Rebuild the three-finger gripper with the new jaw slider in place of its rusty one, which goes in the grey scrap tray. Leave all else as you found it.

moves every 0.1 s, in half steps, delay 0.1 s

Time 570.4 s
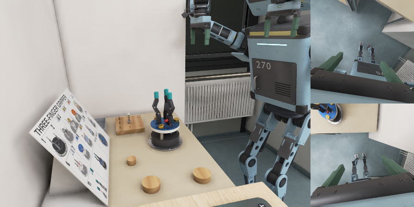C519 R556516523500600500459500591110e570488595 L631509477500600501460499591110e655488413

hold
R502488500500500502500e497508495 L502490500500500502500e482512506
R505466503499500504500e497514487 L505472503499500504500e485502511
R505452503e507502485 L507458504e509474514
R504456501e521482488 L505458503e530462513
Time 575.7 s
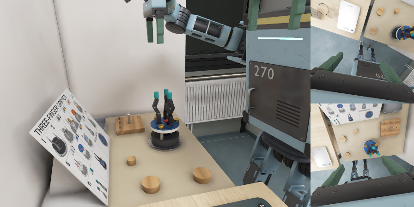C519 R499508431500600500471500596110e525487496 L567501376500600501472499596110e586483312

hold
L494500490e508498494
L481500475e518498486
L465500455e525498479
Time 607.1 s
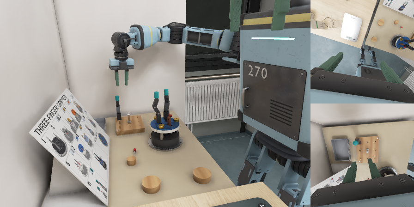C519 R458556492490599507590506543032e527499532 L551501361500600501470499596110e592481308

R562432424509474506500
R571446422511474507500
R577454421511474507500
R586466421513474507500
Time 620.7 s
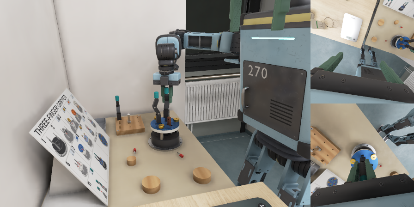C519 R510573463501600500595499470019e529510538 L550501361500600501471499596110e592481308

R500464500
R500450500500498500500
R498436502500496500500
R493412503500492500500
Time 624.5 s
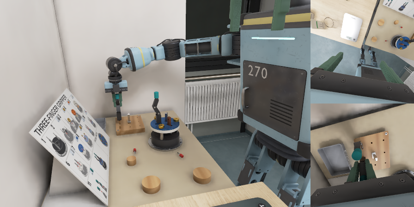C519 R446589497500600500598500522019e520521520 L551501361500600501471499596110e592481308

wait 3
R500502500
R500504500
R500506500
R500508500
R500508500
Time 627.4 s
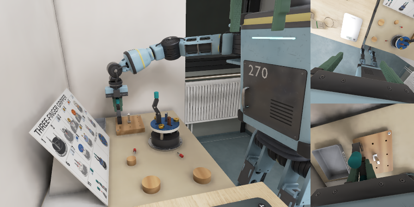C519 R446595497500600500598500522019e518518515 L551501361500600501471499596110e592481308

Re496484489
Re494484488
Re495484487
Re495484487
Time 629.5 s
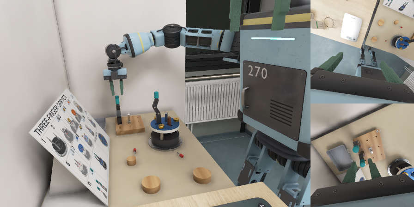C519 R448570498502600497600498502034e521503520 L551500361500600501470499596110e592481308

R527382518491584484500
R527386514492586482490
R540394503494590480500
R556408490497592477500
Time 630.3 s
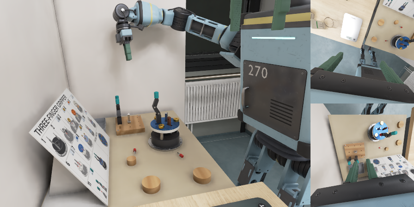C519 R470529496514597478519476405024e536484537 L551501361500600501471499596110e592481308

R570554438501582467500e518522537
R555578441504584466500e503550531
R544598442504584464500e493558521
R533608446504580464500e488556509
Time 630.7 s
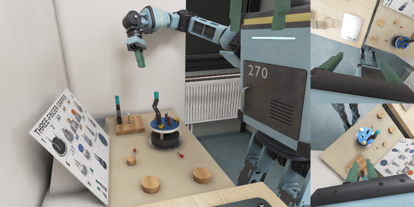C519 R485542483520593470454481413024e537492543 L551501361500600501470499596110e592481308

R529610447507578463500e484546498
R528612449507574461500e479542491
R526604450508568465500e480544489
R523590454507556469500
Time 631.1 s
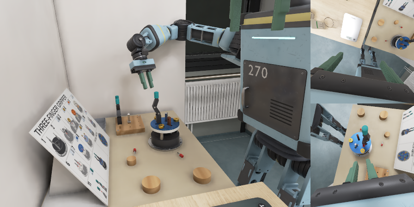C519 R490562473526589462416501446024e534499543 L551501361500600501470499596110e592481308

R520574459505542477500
R519562463504526484500
R516544467502514492500
R512528476
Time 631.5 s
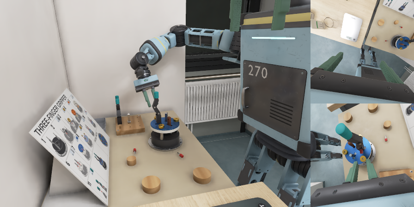C519 R495580463529586457405520477024e530506538 L551501361500600501471499596110e592481308

R507516487
hold
R500502500
hold
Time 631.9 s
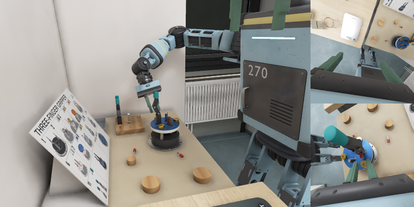C519 R496583460528586457405521479024e529506537 L551501361500600501471499596110e592481308

hold
hold
hold
hold
R500498500
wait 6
R501504496
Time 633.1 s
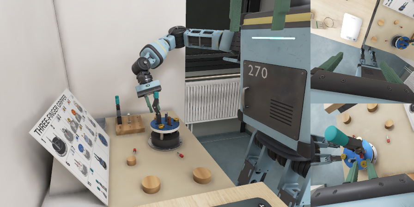C519 R496583460528586457405521479024e529506537 L551501361500600501471499596110e592481308

R502510490
R506516483
R509520479500502500500
R506516481
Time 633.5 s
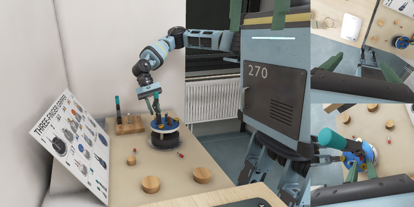C519 R498586457528586457404521479024e528507535 L550501361500600501470499596110e592481308

R505510487500500500476
hold
R502502498
hold
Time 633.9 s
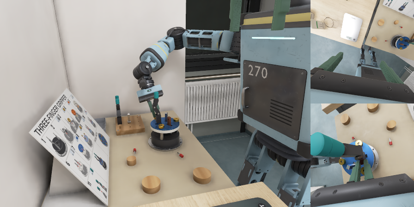C519 R498587455528586457404521479011e527508534 L551501361500600501471499596110e592481308

hold
R500502502
R499502506
R497500512
R496500516
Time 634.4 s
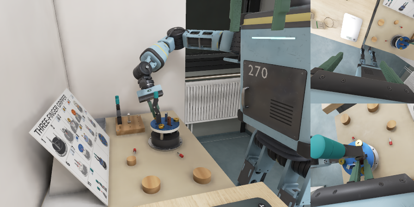C519 R498587456528585456404521479011e527508534 L551501361500600501471499596110e592481308

R495500521
R492500525
R484490527500500502500
R472484522499500504500
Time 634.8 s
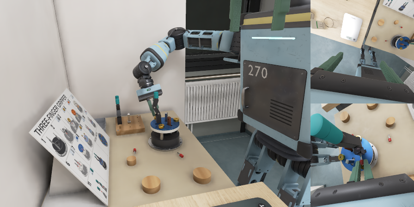C519 R497587460528586456404521479011e528508537 L551501361500600501471499596110e592481308

R451490497498500508500
R433506470497500512500
R423536452496500516500
R422562445496500518500
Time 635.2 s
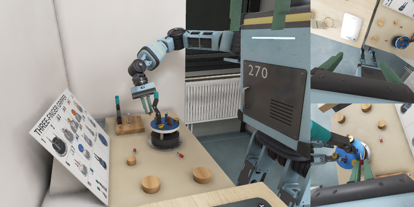C519 R487586460524586455403515479011e526509534 L551500361500600500471499596110e592481308

R433580452496500518500
R447584463496500516500
R467580476499502512500
R481570485500502508500
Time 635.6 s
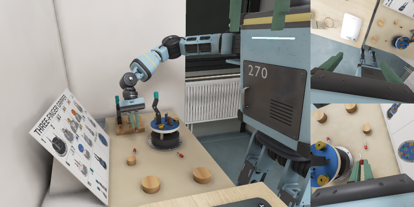C519 R472604449514587453403503478011e519522517 L550501361500600501470499596110e592481308

R491554494
R496538499500500502500
R498524500
R500514500
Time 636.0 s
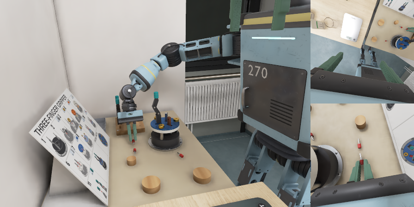C519 R470614448511587453402500478011e519528514 L551501361500600501471499596110e592481308

R500510500
R500508500
R500506500
R500506500
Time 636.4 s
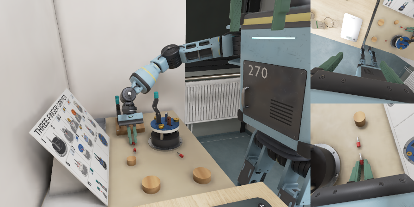C519 R470616448511587453402500478011e519529513 L551501361500600501471499596110e592481308

hold
R500508500
hold
hold
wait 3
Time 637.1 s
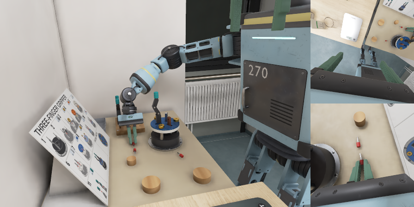C519 R470616448511587452402500478011e519530513 L551501361500600501470499596110e592481308

R500504500
R500502500500500500514
hold
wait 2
R500498500
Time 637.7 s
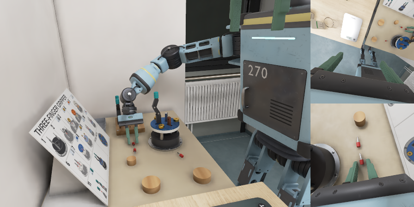C519 R470616448511587452402500478025e519530513 L551501361500600501470499596110e592481308

R499486506
R499470512500498502500e499472512
R499442512503490507500e499452520
R503414507506480512500e501438525
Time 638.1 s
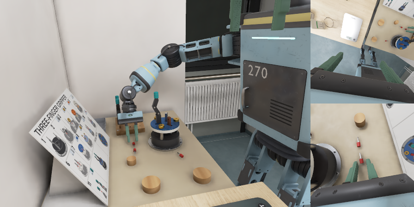C519 R470612449510587453403499477025e519524516 L551500361500600501471499596110e592481308

R511396496509468516500e501426521
R516382485510458521500
R515378481511454523500
R515380481512454521509
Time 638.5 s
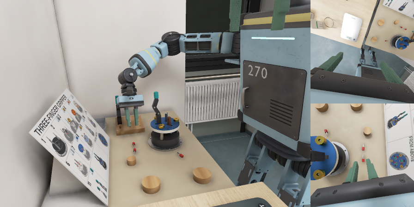C519 R472588448509591461413488453025e520507519 L551500361500600501471499596110e592481308

R517380479512454519500
R517380479512454519500
R515380481512452517500
R516382483513452515500
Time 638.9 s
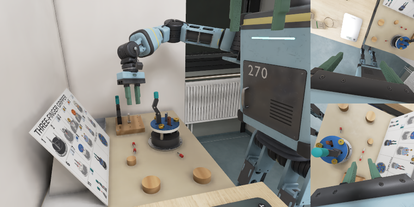C519 R475565444506595470433482428034e521496518 L550501361500600501471499596110e592481308

R520392484513450513500e512440474
R527410490515446514500
R536448502515444514500
R546490515516442512500
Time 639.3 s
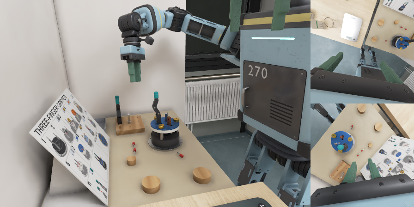C519 R481540441503599484472486405034e524483514 L551501361500600501470499596110e592481308

R550532526517446508500
R549558530515454506500
R541562528511466505500
R532550522507476504500
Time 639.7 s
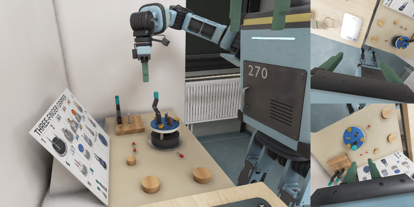C519 R491548447501600497511497401034e525485518 L551501361500600501471499596110e592481308

R522534513504484501500
R512520509502490498500
R505510503502496500500
hold
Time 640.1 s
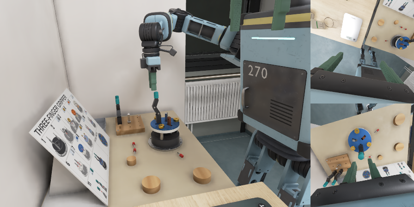C519 R495554450500600500521500402034e525486520 L551501361500600501471499596110e592481308

R500500500500500500500
hold
hold
hold
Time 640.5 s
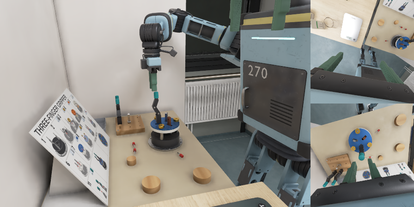C519 R495555450500600500521500402034e525486520 L551501361500600501471499596110e592481308

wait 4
R498502498
hold
R500500500
hold
hold
R500514500
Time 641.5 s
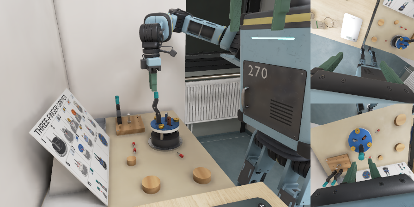C519 R495555450500600500521500402034e525486520 L551501361500600501471499596110e592481308

R500532500
R500554500e492516492
R500568500
R500568500
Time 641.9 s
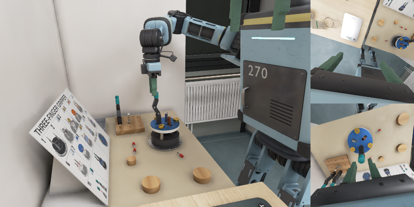C519 R495563450500600500521500402034e523490519 L551501361500600501471499596110e592481308

R502560500
R500542500500500500500
R500528500500500500466
hold
